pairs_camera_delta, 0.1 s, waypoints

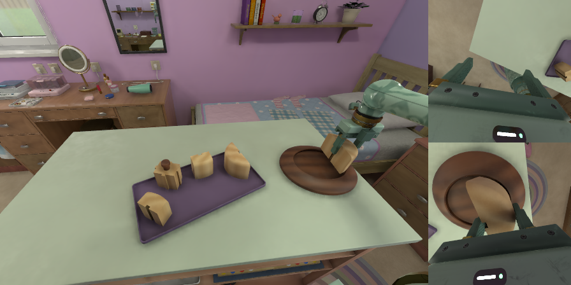R 468 28 606, 0 76 65, 100 -1 2, 56. L -536 89 294, 0 76 65, 94 -22 26, 110. Base. Camera 1372, 0 -76 -65

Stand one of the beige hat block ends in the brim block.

R: position x=+0 y=+9 z=+7 grip=-10 | L: position x=+0 y=+0 z=+0 | base forward=+0 left=+0 turn_left=+0.0
